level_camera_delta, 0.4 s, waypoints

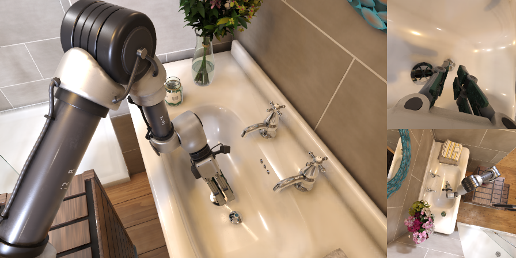R 102 753 373, 48 73 -48, 3 -56 -83, 21. Camera 1522, 1 76 65, 100 -1 0

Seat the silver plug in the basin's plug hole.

R482495503542531484504
